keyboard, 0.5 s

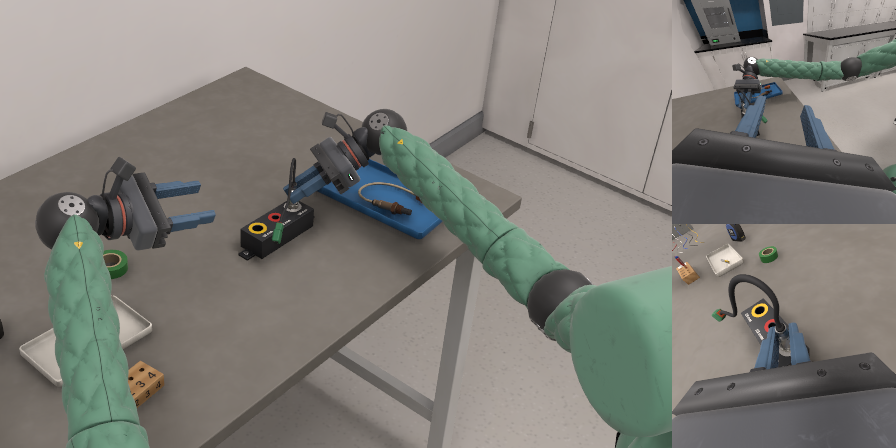R -28 1076 1548, -81 49 -33, -37 1 93, 15. L -167 893 1249, 84 15 51, 46 30 -84, 50. Camera 2000, 3 59 80, 100 -5 0

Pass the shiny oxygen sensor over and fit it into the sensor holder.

R> d1 r3 w1 z12 L> w1
